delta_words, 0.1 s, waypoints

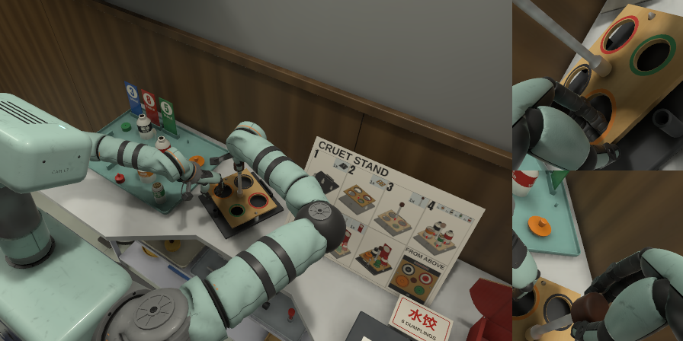R -46 789 743, 0 100 0, -14 0 99, 23, tips 12 21 104, 19 57 106, 3 56 106. L -125 922 744, 0 100 0, -86 0 -52, 9, tips 12 -28 104, 17 -49 105, 3 -50 105. Base. Camera 1765, 0 74 68, 100 0 0

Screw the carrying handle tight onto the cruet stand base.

R right 1 cw 25 close 14t501509498i499491498m500496499 L right 0 tipaway 0 close 9t501485495i500512495m501505498 B500499500
